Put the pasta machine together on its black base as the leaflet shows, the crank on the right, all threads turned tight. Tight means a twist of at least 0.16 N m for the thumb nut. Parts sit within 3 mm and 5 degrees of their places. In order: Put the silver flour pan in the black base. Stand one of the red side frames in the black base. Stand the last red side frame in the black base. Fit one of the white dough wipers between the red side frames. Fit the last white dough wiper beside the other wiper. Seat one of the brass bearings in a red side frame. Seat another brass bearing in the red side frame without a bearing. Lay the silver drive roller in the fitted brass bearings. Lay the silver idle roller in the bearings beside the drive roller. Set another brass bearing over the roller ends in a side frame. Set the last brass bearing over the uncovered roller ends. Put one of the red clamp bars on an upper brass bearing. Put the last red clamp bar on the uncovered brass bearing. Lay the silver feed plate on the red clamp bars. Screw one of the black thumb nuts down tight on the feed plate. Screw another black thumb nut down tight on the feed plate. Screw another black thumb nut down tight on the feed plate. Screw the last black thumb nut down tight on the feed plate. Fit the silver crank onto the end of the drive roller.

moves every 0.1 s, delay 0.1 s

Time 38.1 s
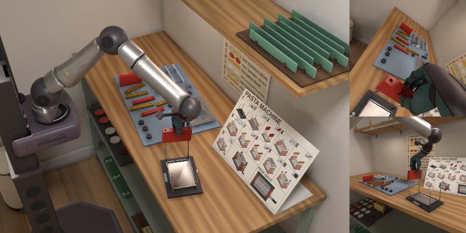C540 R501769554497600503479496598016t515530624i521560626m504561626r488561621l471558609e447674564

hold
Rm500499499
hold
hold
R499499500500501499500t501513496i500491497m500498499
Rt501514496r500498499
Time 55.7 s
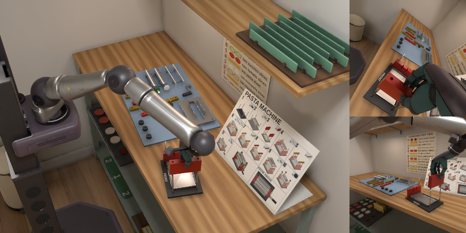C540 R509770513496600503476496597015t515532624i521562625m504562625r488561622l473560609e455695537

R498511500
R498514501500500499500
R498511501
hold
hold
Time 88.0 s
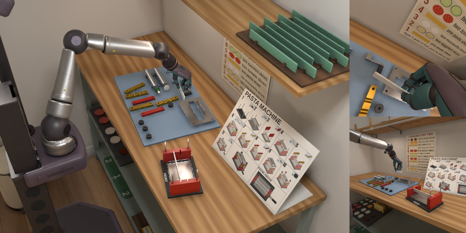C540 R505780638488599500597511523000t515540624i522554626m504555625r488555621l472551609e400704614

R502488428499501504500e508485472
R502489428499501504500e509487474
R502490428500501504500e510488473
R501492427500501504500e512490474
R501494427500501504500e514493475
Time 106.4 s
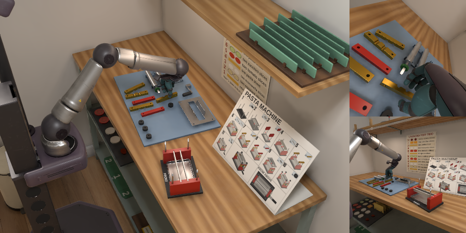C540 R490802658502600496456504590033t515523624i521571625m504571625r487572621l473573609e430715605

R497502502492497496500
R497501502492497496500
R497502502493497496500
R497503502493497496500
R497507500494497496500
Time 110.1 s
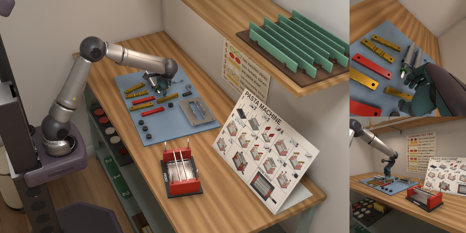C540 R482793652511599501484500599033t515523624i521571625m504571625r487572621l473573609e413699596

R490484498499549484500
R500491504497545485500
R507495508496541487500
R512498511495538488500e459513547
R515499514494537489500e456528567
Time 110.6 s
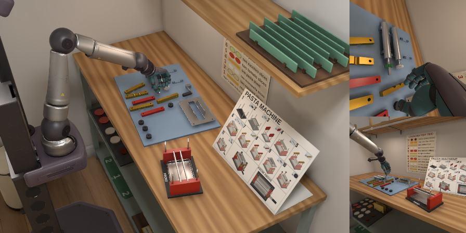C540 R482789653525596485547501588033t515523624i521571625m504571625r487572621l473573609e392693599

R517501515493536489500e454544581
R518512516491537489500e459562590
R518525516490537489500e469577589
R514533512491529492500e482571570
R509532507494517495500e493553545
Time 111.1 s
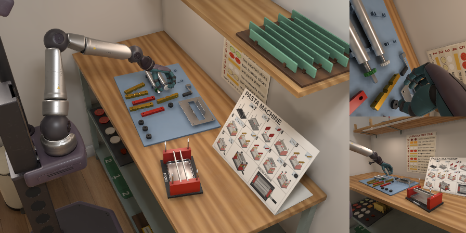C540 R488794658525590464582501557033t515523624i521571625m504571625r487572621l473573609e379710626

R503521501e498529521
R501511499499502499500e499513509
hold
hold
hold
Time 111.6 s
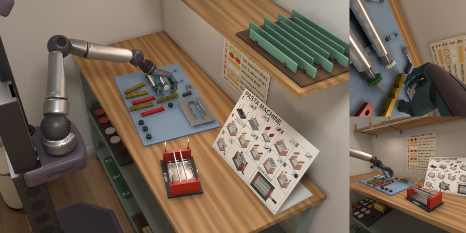C540 R490802659523588458587500548033t515523624i521571625m504571625r487572621l473573609e377723637

hold
Rt500499501i500502500
Rt500487502i500516500m500509501r500503501
Rt499467499i500533496m500524499r500518500l499509499
Rt500453488i500548485m500542492r500539494l498524495
Rt499459484i500541482m500544485r500548486l496536487
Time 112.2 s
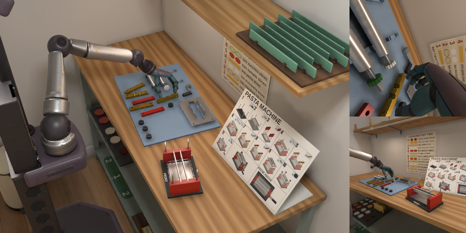C540 R490802659523587458587500549078t514499625i521597624m504588625r487584622l472579609e377723637

Rt498474484r501534487l498539476
Rt501489491m500515492
Rt501495495m500508495r500509494
Rl500504496
R499500498t500506506i500489509m500495504r500496504l502494508
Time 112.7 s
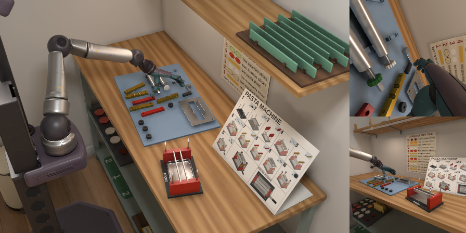C540 R490802659523587458587500549096t515464607i521630607m504630609r488630606l469624584e377723637

R499502498t500510508i500494505m500495504r500494505l502496506
R499505498t500506503i499497501m500497501r500494505l502496505
R500507499t500502501i500495504m500495504r500494504l501496504
R500509499i500496503m500496504
R500513499i500496504
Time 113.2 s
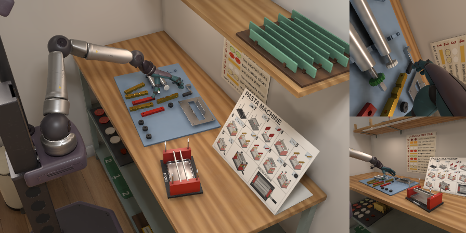C540 R490803659523587458587500548096t515472613i521621615m504623614r488621613l472617592e377724637

R499516499t500502501i500498501m500497502r500499501
R499518498t500503502m500497502
R499515498t500502501i500497501m500499500
Rt500508504i500494503m500497501
R500504499t501501501i500501500m500500501
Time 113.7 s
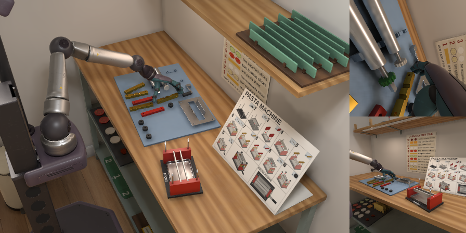C540 R489810659523587458587500548096t513474615i521615618m504618617r488619614l472616594e378727639

Rt502507503i500499500m500498501
Rt501499499i500503498m500501500
Rt500498499i500502499
R499498499
hold
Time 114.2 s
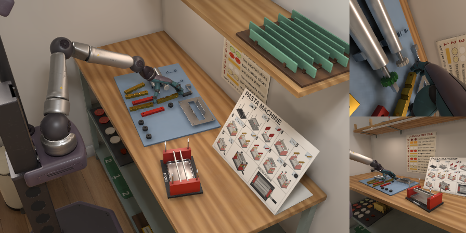C540 R490811659523587458587500548096t515476616i521618617m504618618r488619614l472616594e378727640

hold
R499498499
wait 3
Rt500501501i500496503m500495503r500495503l500495504
Rt500511507i500489507m500489507r500489507l500490508
Rt500505502i500498500m500499500r500494504l500495504
Rt500500499i500497502m500497502r500497502l500498501
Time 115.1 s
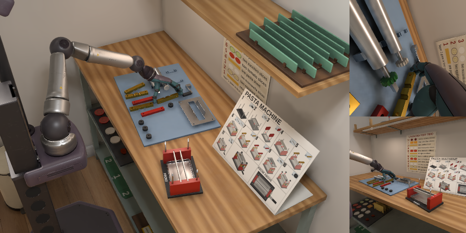C540 R489810659523587458587500549096t515480620i521612621m504612623r488612619l472609599e378727640

Rt500509504i500495502m500497501r500494502l500495503
Rt500517506i500490504m500494502r500497502l500498502
Rt501525507i499488504m500493501r500495501l500498501
Rt502525506i499488504
R500499499i499487504m500492501
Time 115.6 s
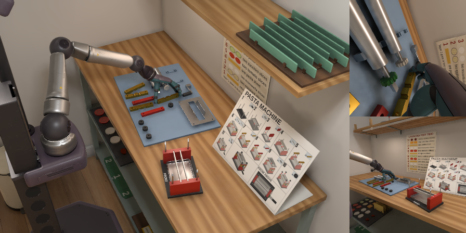C540 R489810659523587458587500549096t514483621i522611621m504612623r488607621l472604602e378727640

R500491499t502521505m501491502
R499482499i499486504m501490502
R499471499
R499466499t499490498i500504500m500501501r500503500l500503499
R500472498i500508499
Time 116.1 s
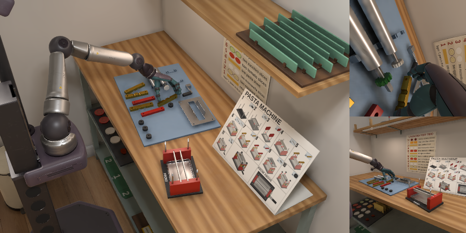C540 R489804659523588458587500549083t516503626i521599625m504603624r488605621l472603603e377723637

Ri500506499
R500494498
Rt500498499
hold
hold
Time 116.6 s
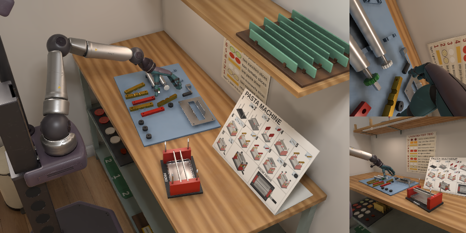C540 R489799659523587458587500549096t515487623i521605624m504607625r488608621l473604602e376722636

Ri500501500
Rt500500501
Rt500501501l499501500
Rm500499500r500499500
hold
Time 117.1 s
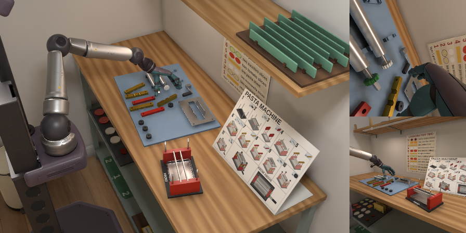C540 R489799659523587458587500549096t515488623i521606624m504606625r488607621l472605602e376722636

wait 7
R500499498503507501500t500506501i500495501m500495500r500495500l500497502
R501498497506516502500t500516501i500484501m500487500r500487500l501491505
R502496495510530503500t500515501i500485501m500487501r500487500
R503495494514540504500t500512500i500488500m500487500r500487500l501491504
R503494492518549502500t500512500i500488500m500488500r500487500l500490503
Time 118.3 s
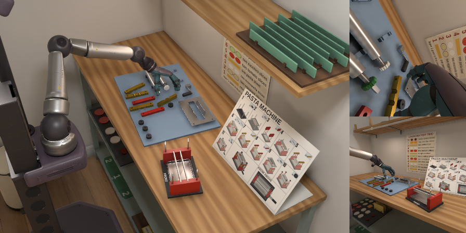C540 R489799658516590459594500535077t515502624i521592625m504595625r488595621l472597606e377725638

R503494491520554500500t500513500i500488500m500488500r500487500l500490502
R501494490520556497500t500512500i500488500m500488500r500488500l500487501
R500494490519556494500t500510500i500488500m500488500r500488500l500488500e515527512
R499496490517553491500t500509500i500490500m500488500r500489500l500488500e512526511
R499500491514548490500t500508500i500495500m500495500r500496500l500494500e511525510
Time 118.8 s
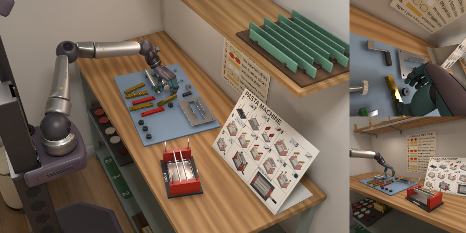C540 R490797656493599486589500455037t515520624i521571626m504573625r488573621l473577609e383737645

R499507494510537492500t500503500i500497500m500495500r500496500l500495500e509522508
R499513495506525494500t500499500m500499500l500497500
R499513497503513497500t500504499i500496499m500497500
Rt500501500i500499500m499500500l500499500
Rt500505499i500498500m500499500
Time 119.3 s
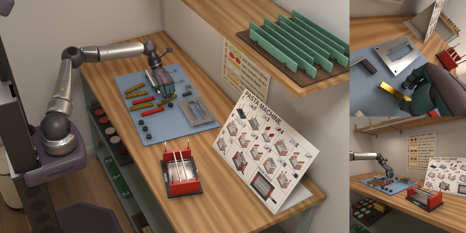C540 R490801655500600500562500422025t515526624i521565625m504567625r488567621l473570609e386744647

Rt500500501i500502500
hold
R500499499t500499500
R499503499501500500500
R498511499
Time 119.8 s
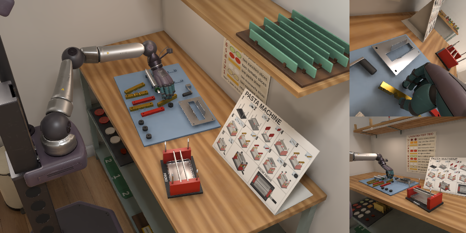C540 R490801655500600500562500421025t515527624i521567625m504567625r488567621l473570609e386744647

R498518499
R498521499
R499517499
hold
R500503499500500499500
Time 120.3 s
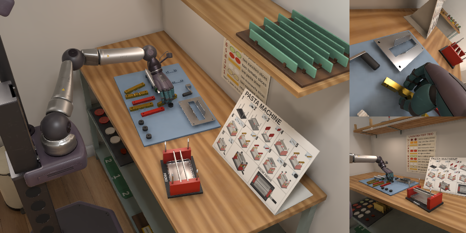C540 R489808655500600500562500421024t515527624i521567625m504565625r488567621l473570609e385747648

R500501499
Rm499502500
hold
hold
hold
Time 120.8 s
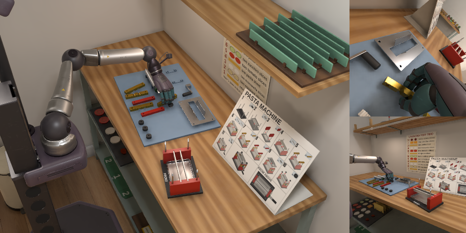C540 R489808655501600500561500421025t515527624i521567625m504567625r488567621l473570609e385747648

hold
R500500499
hold
Rm501500500
hold
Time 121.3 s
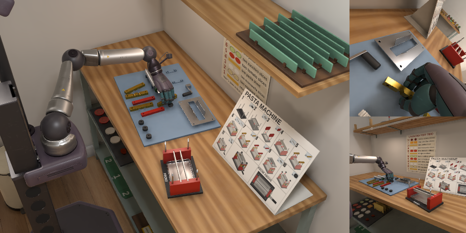C540 R489809655501600500561500421025t515527624i521567625m504567625r488567621l473570609e385747648

hold
Rm500500501
Rt500501500i500499500m500499501r499498500l500498500
Rt500507500i500492500m500493500r499493500l500492500
Rt500504500i500498500m500500499r500496500l500495500
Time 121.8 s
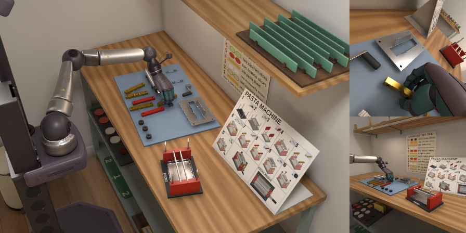C540 R489809655501600500561500421023t515528624i521566625m504566625r487566621l473568609e385747648

Rt501509498i500496499m500498499r500496500l500495500
Rt501514496i500494498m500497499r500496500l500496500
hold
Rt500509497
R499493498t500509497i500494499m500497500r501497499
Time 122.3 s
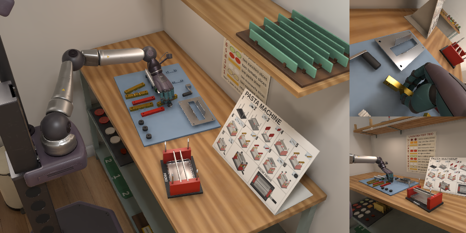C540 R489809655501600500562500421010t516536623i521561625m504562624r487560622l473560609e385747648

R499485498
R500475498t500510497i500493498m500497499l500499500
R500467499t500511497m500497499l500498500
R500470499i500493498
Rm500497499
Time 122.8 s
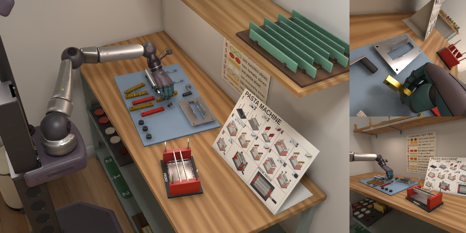C540 R489801655501600500561500421010t516536624i521561625m504561625r488560622l473559609e385744647

R499491498
hold
hold
hold
R500497494503500502500
R500494488507500504500e503488495
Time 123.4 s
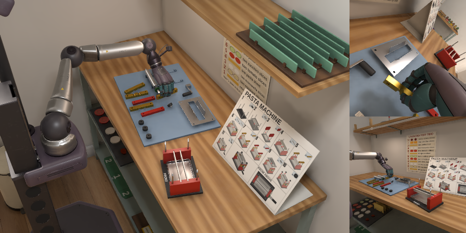C540 R489798655501600500561500421010t516536624i521561625m504561625r488560622l473558609e385742647

R500491478512501507500
R499489471515501510500
R499489466518501511500
R498491463519501512500
R498493463520501512500
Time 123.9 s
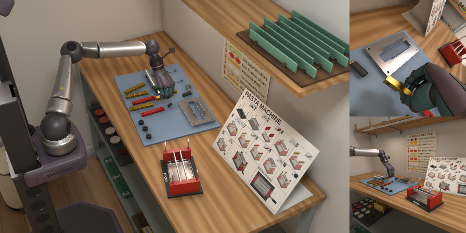C540 R489795647491598516560518422010t516536624i521561625m504561625r488560622l473558609e388732642

R498495463520502512500
R499498463520501512500
R498501463520501512500t499511496i499492497m500496498r500499500
R498505464520501512500e531479472
R498508464520501512500
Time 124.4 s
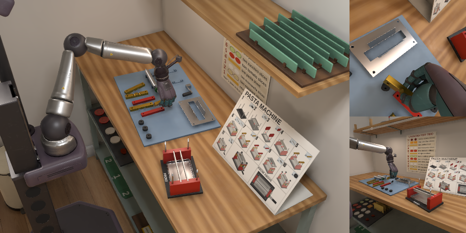C540 R488794632473585545552552432009t516536624i521561625m504561625r488560622l473558609e400715627

R498517465519501511500
R499525468518501510500
R499531476513501507500
R499529486508501504500
R499520494
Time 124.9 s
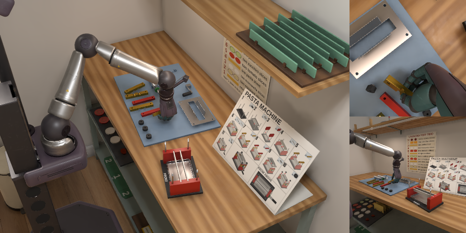C540 R487802621463567565541574447009t516537624i520561625m504561625r488560622l473558609e413713619

R499510497
hold
hold
hold
R499502500
R498504501500499500500
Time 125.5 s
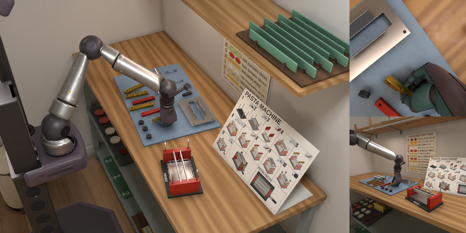C540 R487806620463566566541575448009t516537624i520561625m504561625r488560622l473558609e415714619

R498505501
hold
Rm500499500r500498499
hold
R498503501501500501500
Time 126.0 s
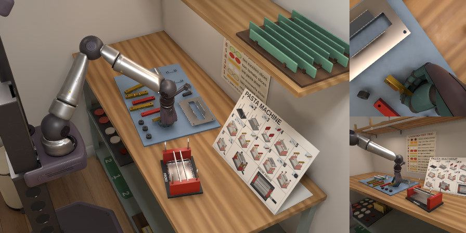C540 R487807620462566565541575448009t516536624i520561625m504558624r488558621l473558609e415714619

hold
hold
Rt499506498i500496499
R498502502t500501500i500501500
R498501501t500498500i500502500m500503500r500503500l500502500
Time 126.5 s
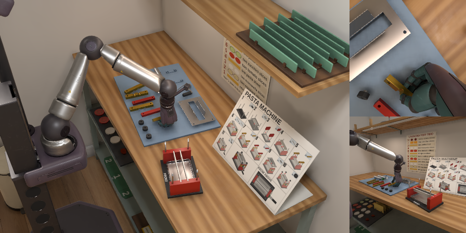C540 R487807620462566565541575448010t517535624i520561625m504558624r488557621l473558609e415715619

R498499501t499497500i500504500m500506500r500505500l500505500
R499498499t499491500i500509500m500511501r500510500l500513500
R500498498t499491500i500507500m500514502r500510501e502502501
R502498495t499494500m500515503l500508500
R503499492m500515503r500504501
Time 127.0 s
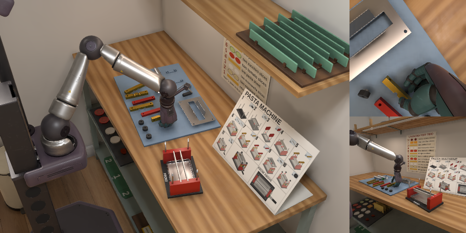C540 R487806620462566565541575448026t516525624i520569625m504562623r488568621l473570609e415715620

R505500490i501500501m500515503r500503500
R505500489m500515503
R503500492498500499500m500515503
R501499495495501497500m500515503r500499500
R499498498492501496500r500499500
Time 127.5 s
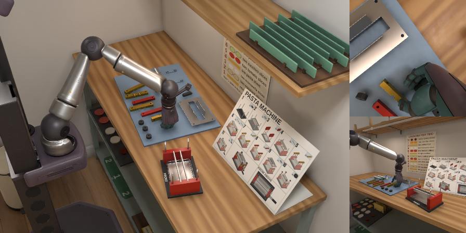C540 R489805618462566565541575448030t515524624i521570626m505567624r488571622l473572609e417715619

R499497499490501495500m499513503
R498496500490501495500
R498495500490501494500
R498495500490502494500m499503500
R498494501490502494500m500499500
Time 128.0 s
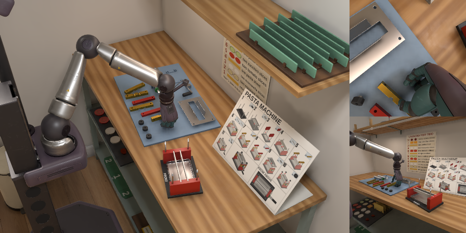C540 R489804617468576556545565438036t515524624i521570626m504580627r488570622l473572609e410715623

R498495501489502495500m500491499
R498494501489501495500m501490498
R498495501489501495500e483511516
R498494501490501495500e482511516
R498496501490501495500m500499500
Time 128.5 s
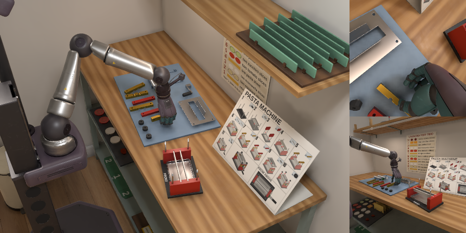C540 R488803618476587543548549428031t515524624i521570626m504571625r488570622l473572609e401718630

R498496502490501494500
R498497502490502494500
R497498502490502494500
R497499502490502495500
R497500503489501495500
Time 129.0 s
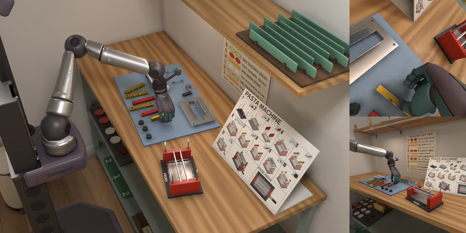C540 R488802618484594531550534420031t515524624i521570626m504570625r488570622l473572609e394723636

R497500503489501495500
R497500503489501494500
R497499503490501494500
R497499503490501495500
R497499502490502495500
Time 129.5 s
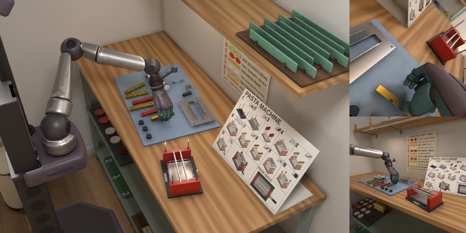C540 R487802619491598517551519416031t515524624i521570626m504570625r488570622l473572609e388729640

R497500503490502495500
R497500502490501495500
R498499503491501495500
hold
hold
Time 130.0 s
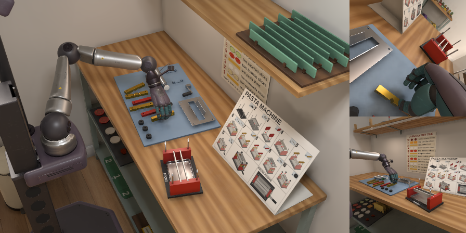C540 R486802620499600503550503413031t515524624i521570626m504570625r488570622l473572609e383737645

hold
hold
hold
R498501502500502500500i500498500r500498500l500498500
R496502505500505500500t500504499i500496499m500499499
R495502508499507500500t500502500i500498500m500497500l500498500
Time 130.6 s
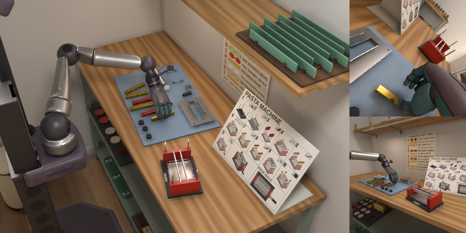C540 R486802621500600501548500412029t515525624i521568625m504570625r488569622l473571609e382739646

R495503508499508500500t500504500i500497500m500499500
R496506507500507500500t500508499i499495499m500498500
R497510505500505500500t499500500i500501500m500499500
R498514503
R499514501t500496501e501512504
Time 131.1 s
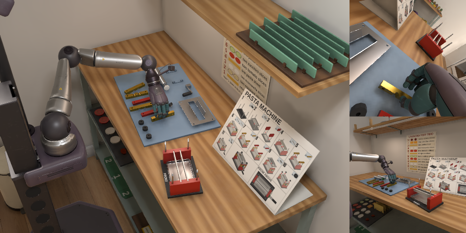C540 R485805624501600500540499408023t515528624i521566625m504567625r488568621l473570609e383743647

R499510500i500501500
R499505499
hold
hold
Rt500505500i500494500m500494500r500494500l500494500
Ri500490500m500490500r500489500l500489500
